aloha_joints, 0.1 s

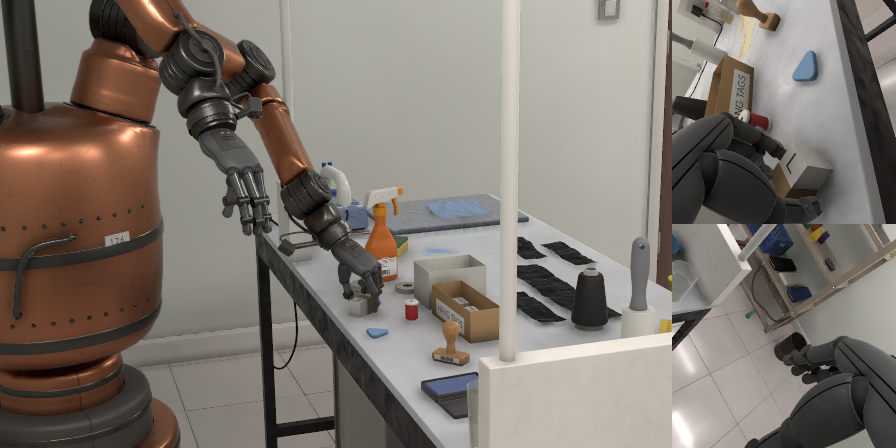R joints -46 63 -22 92 -70 18 98, 539 100 302, 0 0 -100, 100 0 0, 81, tips 13 -10 103, 18 89 104, 3 90 105, -11 90 102. L joints 121 90 51 109 2 -32 -119, 212 486 18, -5 16 -99, -94 -33 0, 22, tips 12 -15 104, 13 -64 105, 5 -37 62, -8 -34 55. Torso joints 198. Camera 1776 -521 656, -82 50 -26, 53 85 -3
[2.109, 1.578, 0.892, 1.901, 0.034, -0.562, -2.078, 0.28, 0.012, -0.015, 0.104, 0.013, -0.064, 0.105, 0.005, -0.037, 0.062, -0.008, -0.034, 0.055, -0.799, 1.097, -0.382, 1.613, -1.226, 0.314, 1.718, 1.00, 0.013, -0.010, 0.103, 0.018, 0.089, 0.104, 0.003, 0.090, 0.105, -0.011, 0.090, 0.102, 0.198]

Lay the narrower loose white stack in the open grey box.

[2.109, 1.578, 0.893, 1.902, 0.034, -0.562, -2.078, 0.21, 0.013, -0.020, 0.104, 0.013, -0.059, 0.105, 0.005, -0.037, 0.062, -0.008, -0.034, 0.055, -0.799, 1.097, -0.382, 1.612, -1.226, 0.314, 1.718, 1.00, 0.013, -0.010, 0.103, 0.018, 0.089, 0.104, 0.003, 0.090, 0.105, -0.011, 0.090, 0.102, 0.198]
